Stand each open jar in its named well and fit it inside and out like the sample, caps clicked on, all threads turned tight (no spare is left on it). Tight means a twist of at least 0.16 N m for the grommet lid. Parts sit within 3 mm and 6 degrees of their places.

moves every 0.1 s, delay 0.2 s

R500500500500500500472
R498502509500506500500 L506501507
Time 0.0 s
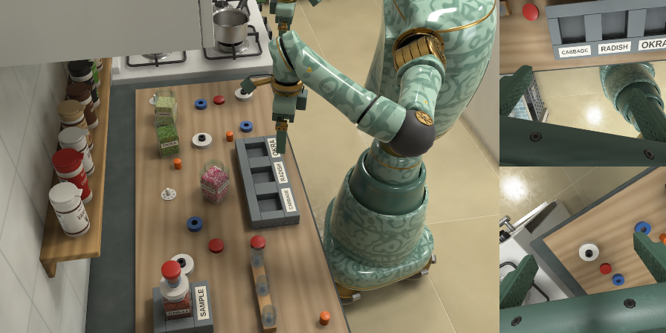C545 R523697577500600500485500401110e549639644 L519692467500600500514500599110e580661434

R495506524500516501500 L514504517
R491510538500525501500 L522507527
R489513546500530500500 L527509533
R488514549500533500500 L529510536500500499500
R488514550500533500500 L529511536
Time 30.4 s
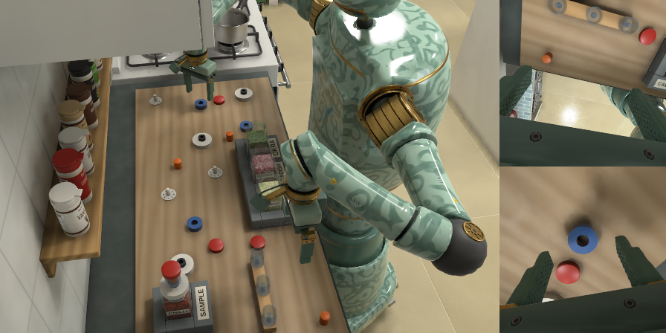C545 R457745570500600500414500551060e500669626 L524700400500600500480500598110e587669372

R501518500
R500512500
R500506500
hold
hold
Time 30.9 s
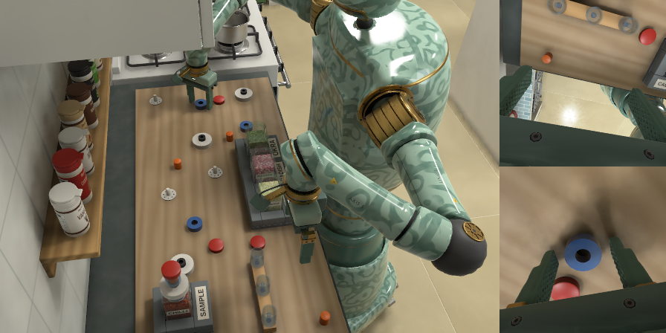C545 R458755571500600500414500551060e499673624 L524700400500600500480500598110e587669372

hold
R500499500500500500473
hold
hold
hold
R497493501
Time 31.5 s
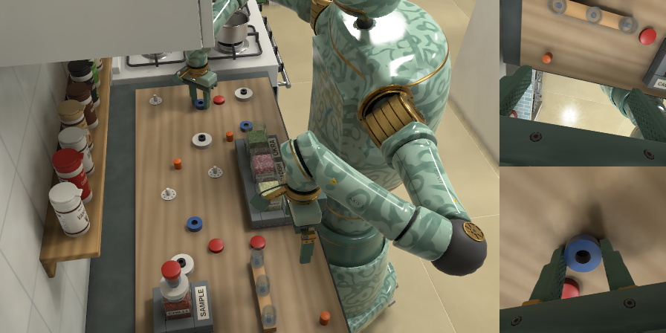C545 R458755571500600500414500551039e499674624 L524700400500600500480500598110e587669372

R491480502500498500500
R480473504500495501500
R466474506500491500500
R457480507501489500500
R452484508501488500500
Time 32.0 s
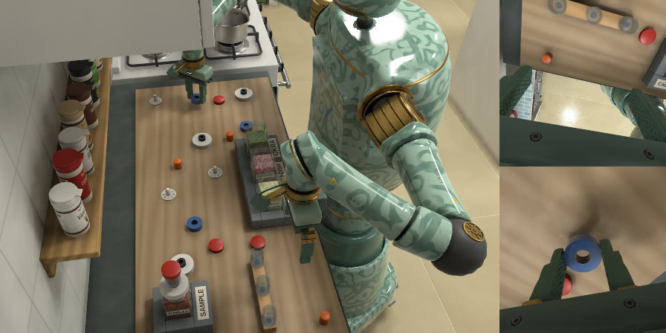C545 R453748571500600500412500548039e498671624 L524700400500600500480500598110e587669372

R451489509500488501500
R450494509500488501500
R458502507500490501500
R470510505501493501500
R483512504501496501500
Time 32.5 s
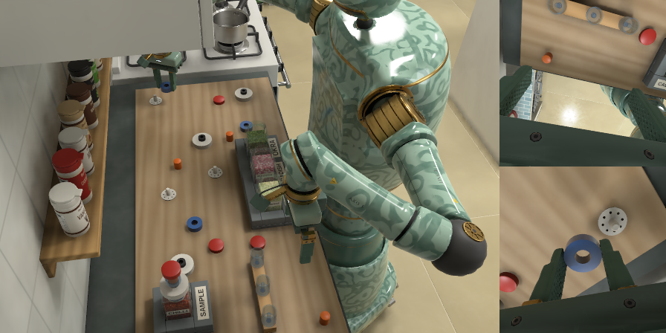C545 R428741575501600500404501528039e488668611 L524700400500600500480500598110e587669372

R493507502500498501500
hold
hold
hold
R501506501
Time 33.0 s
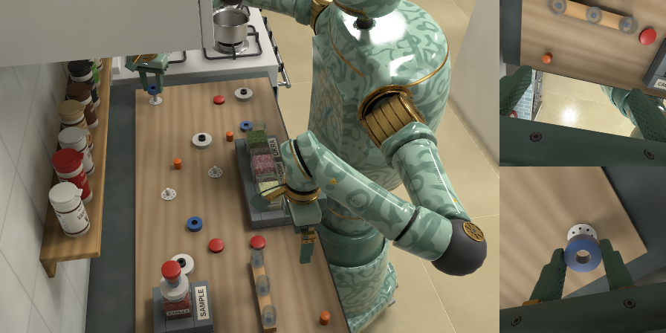C545 R419744576500600500402500521039e484671604 L524700400500600500480500598110e587669372

R502513501
R502518500
R501520500
R500516500
R500509500
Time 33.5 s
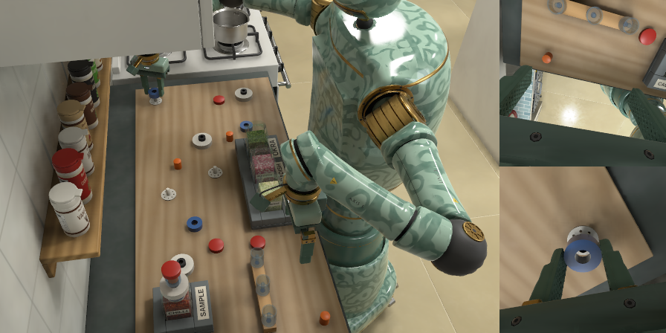C545 R420749576500600500402500521039e484674604 L524700400500600500480500598110e587669372

R500503500
R501501500
hold
hold
R500500500500500500510
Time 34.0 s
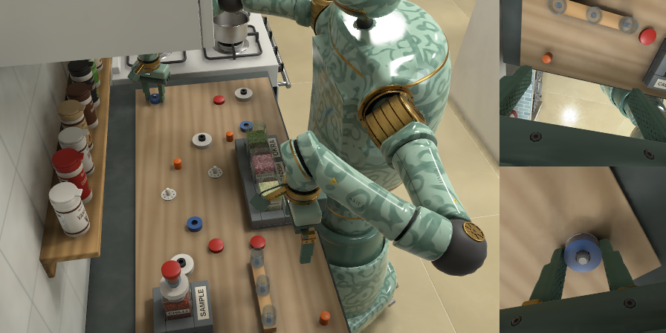C545 R420754576500600500402500521039e483676603 L524700400500600500480500598110e587669372

R500500500500500500507
hold
hold
R501498500
R501493500
R501488501
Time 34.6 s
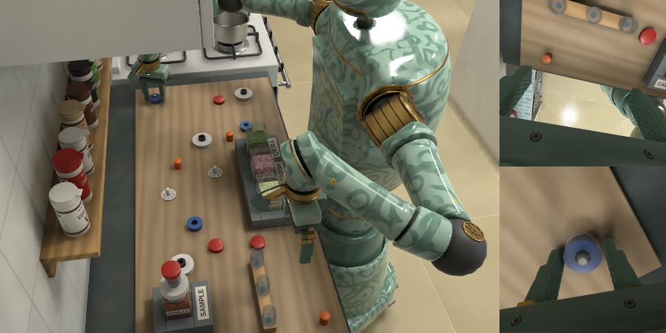C545 R420754576500600500402500521046e483676603 L524700400500600500480500598110e587669372

R501491501
hold
hold
R500500500500500500460
R500499500500500500460
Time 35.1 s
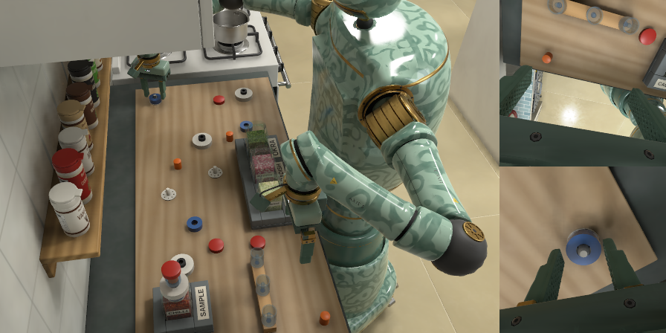C545 R420751576500600500402500521046e484674604 L524700400500600500480500598110e587669372

R500499500500500500471
hold
R501497499
R507486495
R514474490
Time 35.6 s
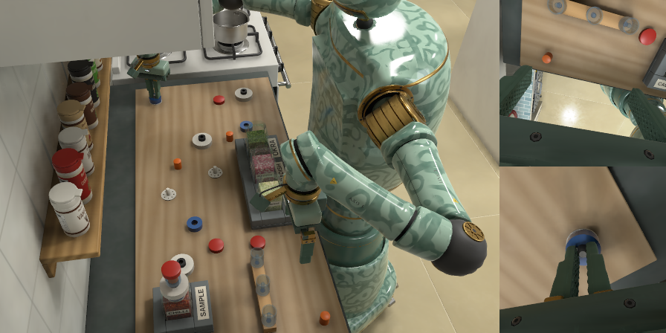C545 R420751576500600500402500521010e484674604 L524700400500600500480500598110e587669372

R524470481
R532471473e508479513
R536475470
R538478469
R539479468
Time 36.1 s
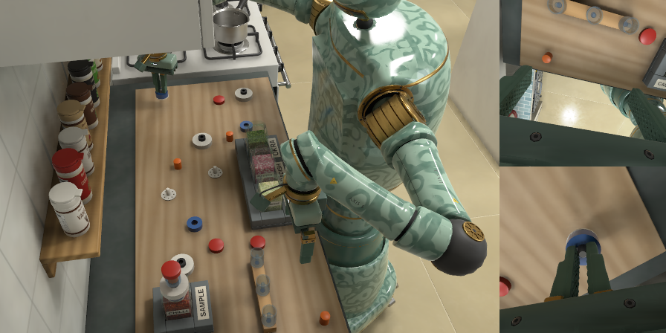C545 R427741570499600500402499521010e487667610 L524700400500600500480500598110e587669372

R540480467
R539481467
R539482467
R540483466
R540484466
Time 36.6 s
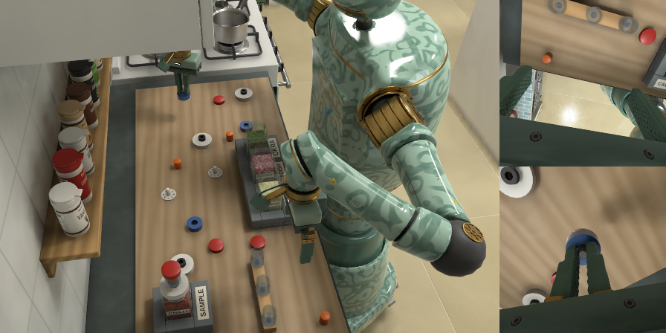C545 R449728552499600500402499521010e489661612 L524700400500600500480500598110e587669372

R540485467
R540485466
R541486466
R540487466
R540487466
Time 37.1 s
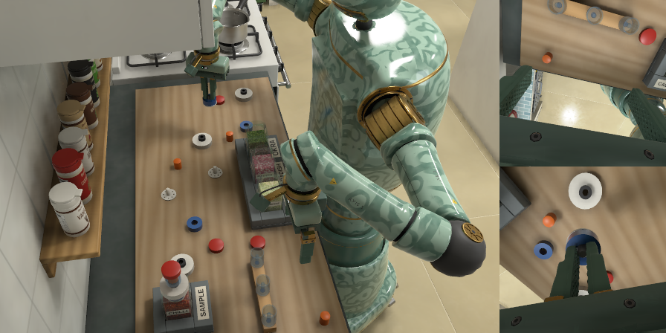C545 R471720535499600500402499521010e486657606 L524700400500600500480500598110e587669372

R541488465
R540490465
R539493467
R533500473
R523506481
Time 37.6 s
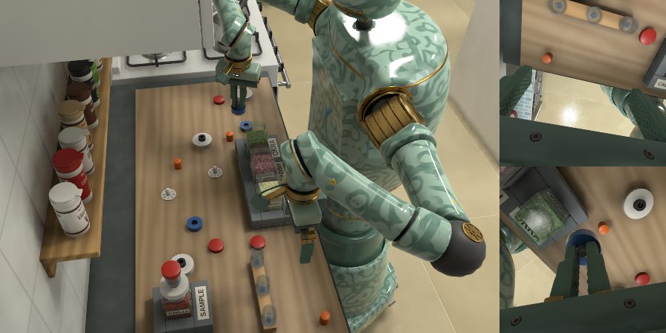C545 R493714517499600500402499522010e479653588 L524700400500600500480500598110e587669372

R512505490
hold
R501500500
hold
hold
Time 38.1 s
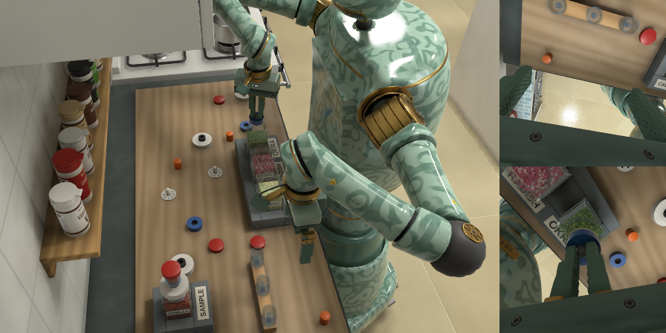C545 R503715509500600500402500521010e477654576 L524700400500600500480500598110e587669372

hold
R501505499
R501511499
R501516499
R501518499
R501519500
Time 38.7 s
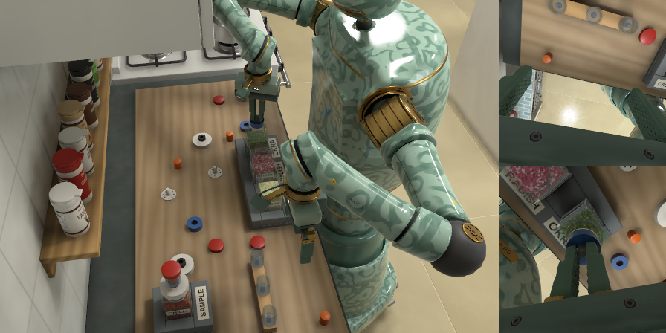C545 R503718509500600500402500522010e476656576 L524700400500600500480500598110e587669372

R500518500
R500514500
R500509500
hold
hold
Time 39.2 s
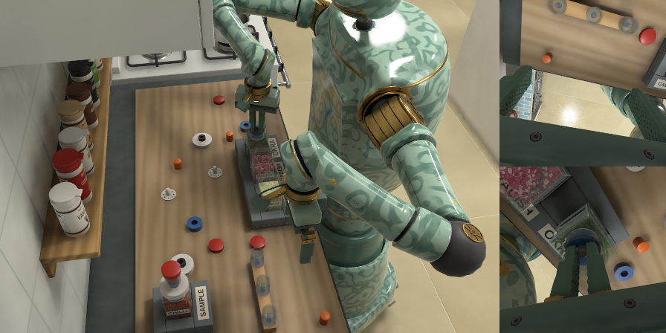C545 R504727509500600500402500521010e475661575 L524700400500600500480500598110e587669372

hold
R501500501
hold
hold
R500500500
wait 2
R500501500500500500510
R500501500500500500503
R500499500
R501494500
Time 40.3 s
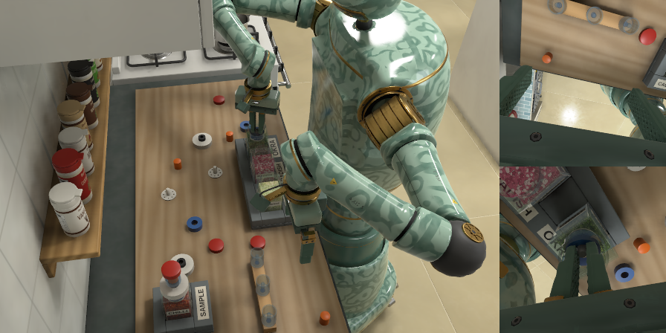C545 R504728509500600500402500521018e475662575 L524700400500600500480500598110e587669372

R501488500
R500482501
R500480501
R501487500
R500495500
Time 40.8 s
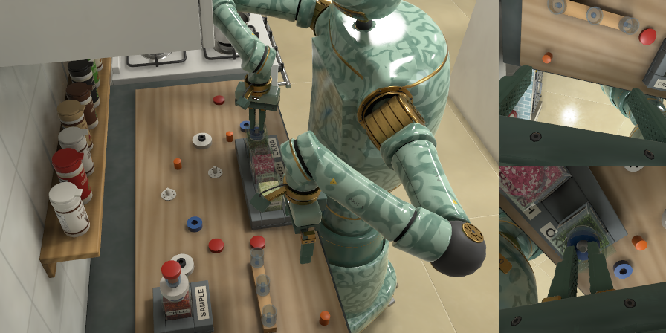C545 R503723509500600500402500521013e476659575 L524700400500600500480500598110e587669372

R500499500
hold
R499499502500500500540
R494496512500500500540
R487494524500500500539
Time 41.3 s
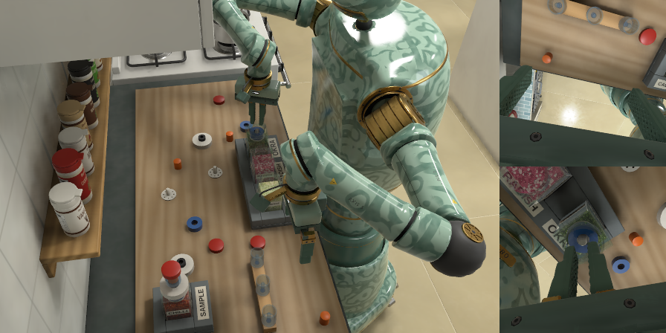C545 R504720509500600500402500521013e476657575 L524700400500600500480500598110e587669372

R481496534500499500500
R478501539
R478512538
R481524532
R488535521
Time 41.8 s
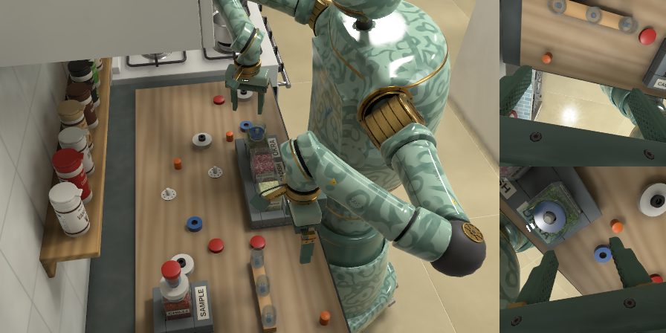C545 R495719522500600500402500521060e480656592 L524700400500600500480500598110e587669372

R494540511
R497537505
R499529501
R501516500
hold
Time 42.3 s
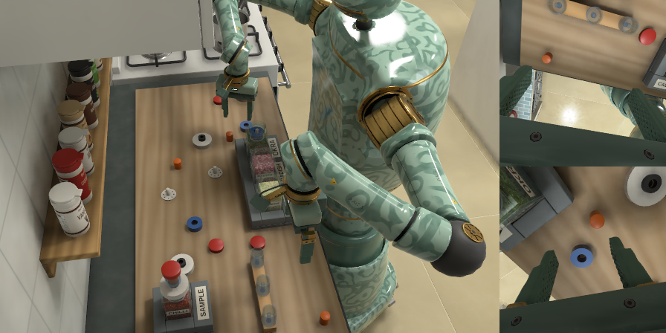C545 R489736532501600500402500521060e483666603 L524700400500600500480500598110e587669372

hold
hold
B498497500
B492490498
B484483496
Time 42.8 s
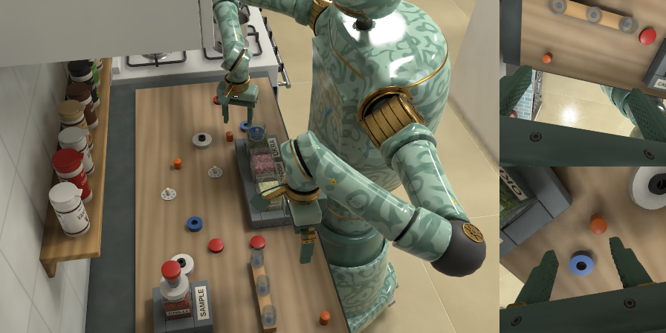C545 R489741532500600500402500521060e482668602 L524700400500600500480500598110e587669372

B481479496
B484481497
B491489498
hold
hold
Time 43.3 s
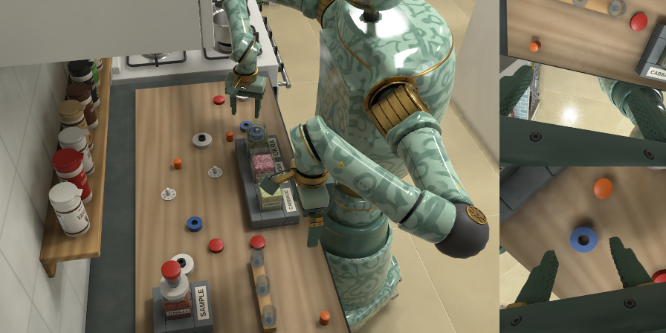C545 R495740543500600500402500522060e489668612 L529699410500600500481500598110e591669381

hold
hold
hold
hold
hold
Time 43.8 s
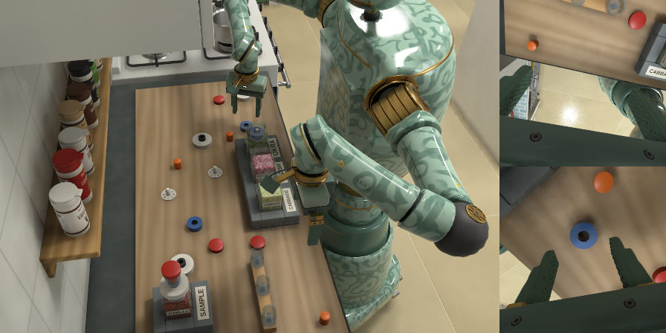C545 R495741543500600500402500522060e489668613 L529700410500600500481500598110e591669382

hold
hold
R500509501
R500519501
R501525501
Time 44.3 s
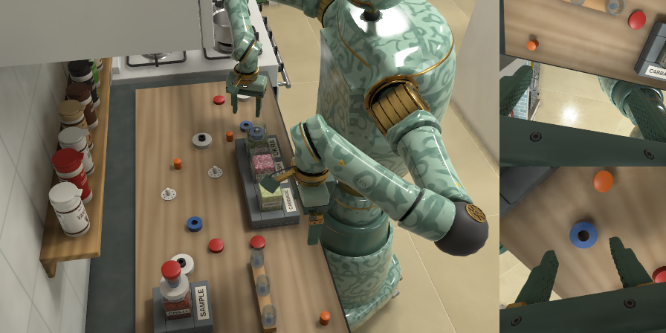C545 R495741543500600500402500522060e489668613 L529700410500600500481500598110e591669382

R501527501
R500523500
R500516500
R501508500
hold
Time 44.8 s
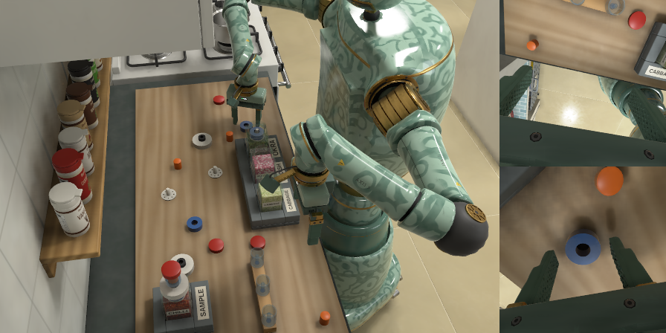C545 R495753544500600500402500522060e489675612 L529700410500600500481500598110e591669382

hold
R500499500
R500499500499500500473
hold
R500500500500500500500
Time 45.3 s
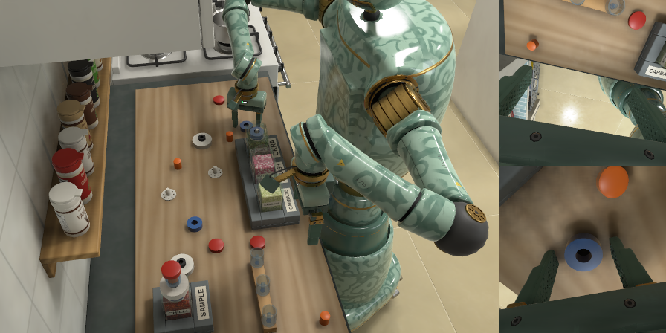C545 R495755544500600500402500522060e489677612 L529700410500600500481500598110e591669382

hold
R500497500
R500485500
R499470498
R498458494
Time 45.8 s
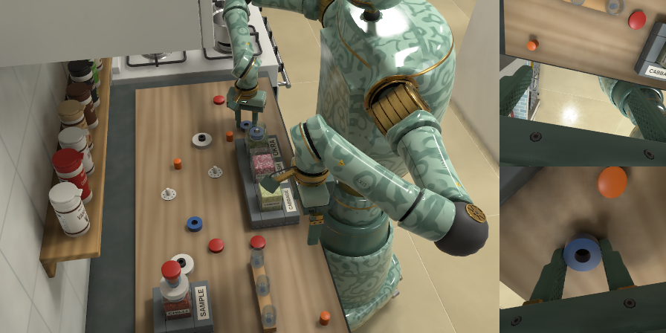C545 R495754544500600500402500522038e489677612 L529700410500600500481500598110e591669382

R495453489
R492455482
R489458475
R486464469
R483470464
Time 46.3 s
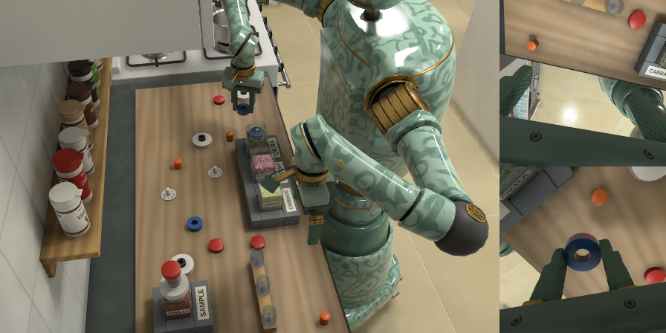C545 R493731537500600500402500522038e488665610 L529700410500600500481500598110e591669382

R481479459
R480488456
R479498454
R479507456
R480519459
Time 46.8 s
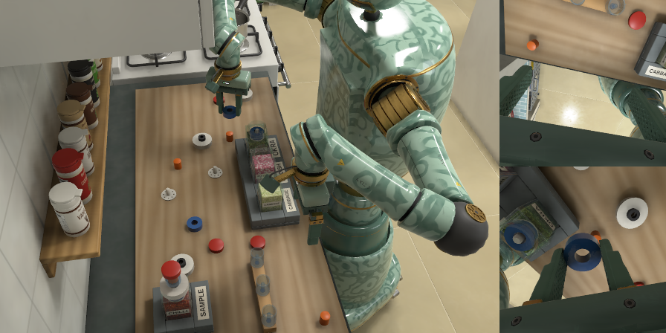C545 R483720516501600500402501522038e483657590 L529700410500600500481500598110e591669382

R482529463
R486538472
R490543480
R495540489
R498533496
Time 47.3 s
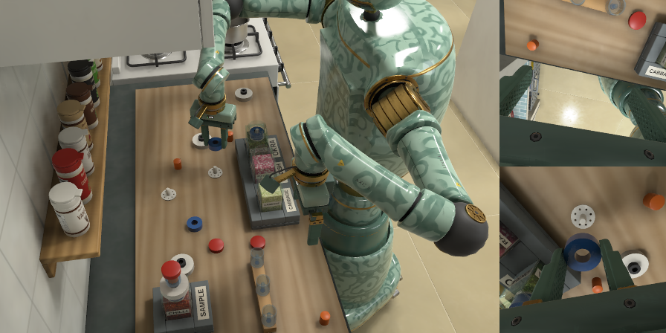C545 R475733497501600500402501522038e482664569 L529700410500600500481500598110e591669382

R499519500
R500506501
R501501501
hold
hold
